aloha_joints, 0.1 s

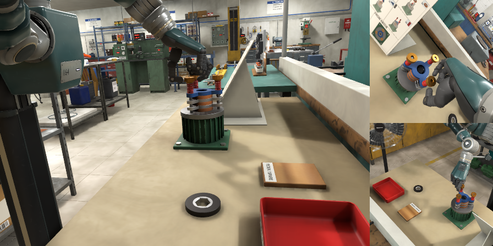R joints 132 49 -125 131 72 -58 76, 460 -94 169, -1 0 -100, 98 20 -1, 21, tips 17 22 106, 17 72 108, 7 44 73, -10 41 62, -22 40 56. Torso joints 610. Base. Camera 484 -772 264, -6 96 -28, 100 5 -7
[2.296, 0.849, -2.187, 2.291, 1.257, -1.012, 1.329, 0.22, 0.017, 0.022, 0.106, 0.017, 0.072, 0.108, 0.007, 0.044, 0.073, -0.010, 0.041, 0.062, -0.022, 0.040, 0.056, 0.610, 0.000, 0.000, 0.000]

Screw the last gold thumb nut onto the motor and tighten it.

[2.264, 0.951, -2.183, 2.228, 1.440, -0.807, 0.742, 0.21, 0.017, 0.021, 0.106, 0.016, 0.071, 0.108, 0.007, 0.044, 0.073, -0.010, 0.041, 0.064, -0.022, 0.040, 0.058, 0.610, 0.000, 0.000, 0.000]
